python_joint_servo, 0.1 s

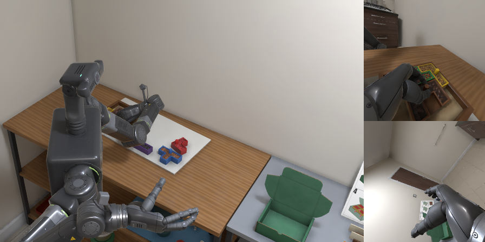R joints 97 130 -51 131 106 -36 115, 268 -432 636, 78 60 16, 62 -76 -20, 96, tips 15 -12 123, 21 106 124, 4 106 125, -13 107 122, -28 104 102. L joints 38 18 69 59 -87 -99 160, 156 691 69, -42 64 -64, 83 55 1, 6, tips 15 -32 125, 16 -62 126, 7 -45 63, -10 -43 56, -22 -42 50. Torso joints 379. Base. Camera 106 -1195 1474, 16 78 -61, 99 -14 7
right.servo_j([1.699, 2.271, -0.892, 2.283, 1.858, -0.624, 2.009])
right.gripper.move(0.096)
right.move_thumb(0.015, -0.012, 0.123)
right.move_index(0.021, 0.106, 0.124)
right.move_middle(0.004, 0.106, 0.125)
right.move_ring(-0.013, 0.107, 0.122)
right.move_little(-0.028, 0.104, 0.102)
left.servo_j([0.658, 0.314, 1.199, 1.032, -1.514, -1.735, 2.784])
left.gripper.move(0.006)
left.move_thumb(0.015, -0.032, 0.125)
left.move_index(0.016, -0.062, 0.126)
left.move_middle(0.007, -0.045, 0.063)
left.move_ring(-0.010, -0.043, 0.056)
left.move_little(-0.022, -0.042, 0.050)
torso.move(0.379)
base.move(0.000, 0.000, 0.000)

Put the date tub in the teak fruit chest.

left.servo_j([0.661, 0.310, 1.194, 1.055, -1.519, -1.742, 2.764])
left.gripper.move(0.011)
left.move_thumb(0.016, -0.027, 0.125)
left.move_index(0.016, -0.067, 0.126)
left.move_middle(0.007, -0.044, 0.064)
left.move_ring(-0.010, -0.042, 0.058)
left.move_little(-0.022, -0.041, 0.052)
